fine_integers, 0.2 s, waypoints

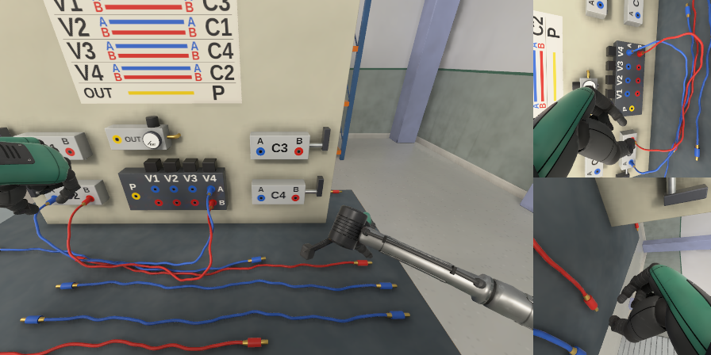R 570 -255 68, 2 -62 -79, 100 1 2, 11, tips 15 29 125, 16 65 125, 6 44 74, -10 40 66, -21 39 59. L 429 342 304, 37 49 -79, -80 60 0, 10, tips 15 -29 125, 15 -65 125, 6 -44 74, -10 -40 66, -21 -39 59. Base. Head 0 22. Camera 138 0 501, 89 0 -46, 0 -100 0
56979,-25478,6834,18310,18328,-6144,1054,1505,2894,12455,1557,6518,12524,615,4380,7427,-960,4046,6583,-2103,3931,5940,42928,34236,30443,-11323,22536,3904,1028,1479,-2887,12466,1529,-6466,12512,615,-4364,7409,-1009,-3983,6619,-2149,-3880,5924,0,0,0,21,3833

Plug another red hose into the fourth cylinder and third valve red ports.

57293,-25473,5250,18309,18327,-6146,1060,1499,2902,12455,1495,6518,12542,610,4374,7430,-963,4052,6572,-2159,3928,5950,42928,34240,30440,-11323,22537,3904,1009,1473,-2893,12467,1510,-6488,12510,607,-4361,7392,-1014,-3976,6622,-2121,-3882,5923,-1,3,1,29,3835
